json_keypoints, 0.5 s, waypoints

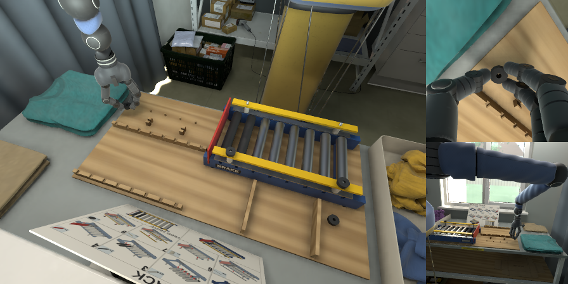R 597 -699 64, 1 0 -100, -62 78 -1, 18, tips 0 -21 176, 15 20 178, -15 20 178. Base. Camera 1105 -225 653, -57 -14 -81, -24 97 0
{"arm": {"points": [595.5, -698.5, 183.7, 608.4, -713.6, 63.8, 584.7, -683.6, 63.6], "thumb": [0.0, -20.7, 176.1], "index": [15.2, 20.0, 177.9], "middle": [-15.2, 19.9, 177.9]}, "base": [0.0, 0.0, 0.000]}

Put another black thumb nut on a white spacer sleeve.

{"arm": {"points": [579.0, -599.1, 215.7, 591.8, -601.4, 95.8, 568.6, -598.2, 95.6], "thumb": [0.0, -2.6, 168.7], "index": [15.2, 5.2, 172.8], "middle": [-15.2, 5.1, 172.8]}}
